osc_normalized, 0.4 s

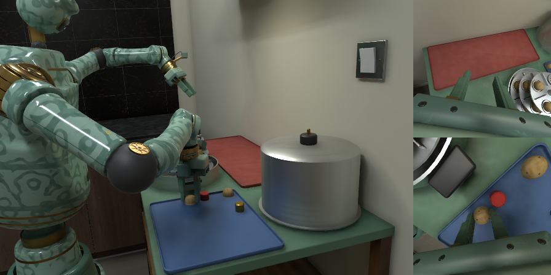R 437 -179 22, 0 0 -100, 86 -50 0, 31. L 569 297 267, 56 -30 -77, -48 -88 -1, 44. Base. Camera 279 -996 399, 25 94 -24, 96 -27 -6

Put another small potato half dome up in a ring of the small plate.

[-0.015, 0.199, 0.359, 0.000, 0.000, 0.000, 1.00, 0.000, 0.000, 0.000, 0.000, 0.000, 0.000, 0.19, 0.000, 0.000, 0.000]
